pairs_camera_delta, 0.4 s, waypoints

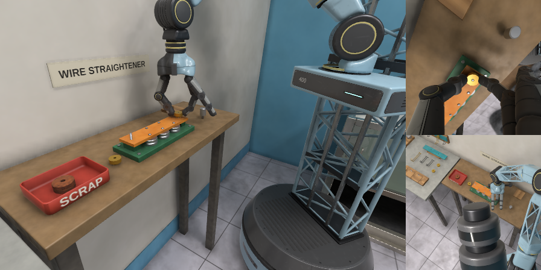R -79 -83 711, 0 90 43, 100 0 0, 23, tips 0 -25 176, 30 104 173, 0 21 178, -30 111 168. Camera 307, 4 -90 -43

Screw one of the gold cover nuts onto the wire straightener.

position x=+0 y=-1 z=+0 rotation rx=-1.6 ry=+43.5 rz=+21.0 grip=-14 thumb thumb_x=+0 thumb_y=+9 thumb_z=-3 index index_x=+0 index_y=+5 index_z=-3 middle middle_x=+0 middle_y=-12 middle_z=-4 ring ring_x=+0 ring_y=-11 ring_z=+6
